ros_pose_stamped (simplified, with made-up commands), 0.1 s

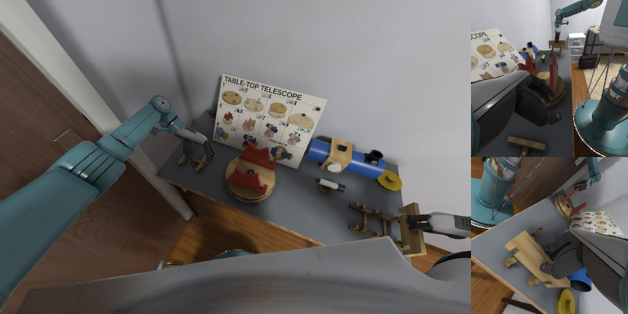R 167 -581 100, 14 -9 -99, 50 87 -1, 6, tips 15 35 124, 24 57 125, 6 57 126. L 460 77 142, -58 0 -82, 0 100 0, 30, tips 15 -24 124, 24 -69 125, 6 -69 125. Base. Camera 130 -9 654, 55 -7 -83, -13 -99 0
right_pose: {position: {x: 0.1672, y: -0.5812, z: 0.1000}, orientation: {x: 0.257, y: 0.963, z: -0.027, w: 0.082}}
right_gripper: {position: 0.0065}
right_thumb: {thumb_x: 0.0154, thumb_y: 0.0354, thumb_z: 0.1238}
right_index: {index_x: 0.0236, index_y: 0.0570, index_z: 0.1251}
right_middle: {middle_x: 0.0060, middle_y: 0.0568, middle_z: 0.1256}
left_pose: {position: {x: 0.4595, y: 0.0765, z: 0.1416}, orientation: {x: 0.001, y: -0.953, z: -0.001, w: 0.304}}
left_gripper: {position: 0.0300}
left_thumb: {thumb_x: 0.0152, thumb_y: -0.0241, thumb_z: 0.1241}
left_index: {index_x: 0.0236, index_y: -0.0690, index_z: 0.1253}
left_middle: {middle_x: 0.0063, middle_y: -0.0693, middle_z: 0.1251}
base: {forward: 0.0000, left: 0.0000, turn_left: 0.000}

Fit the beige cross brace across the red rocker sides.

right_pose: {position: {x: 0.1836, y: -0.5532, z: 0.1302}, orientation: {x: 0.256, y: 0.963, z: -0.027, w: 0.082}}
right_gripper: {position: 0.0000}
right_thumb: {thumb_x: 0.0174, thumb_y: 0.0551, thumb_z: 0.1164}
right_index: {index_x: 0.0217, index_y: 0.0474, index_z: 0.1215}
right_middle: {middle_x: 0.0054, middle_y: 0.0463, middle_z: 0.1207}
left_pose: {position: {x: 0.4595, y: 0.0764, z: 0.1416}, orientation: {x: 0.001, y: -0.953, z: -0.001, w: 0.304}}
left_gripper: {position: 0.0305}
left_thumb: {thumb_x: 0.0152, thumb_y: -0.0238, thumb_z: 0.1242}
left_index: {index_x: 0.0236, index_y: -0.0693, index_z: 0.1254}
left_middle: {middle_x: 0.0063, middle_y: -0.0695, middle_z: 0.1252}
base: {forward: 0.0000, left: 0.0001, turn_left: 0.000}
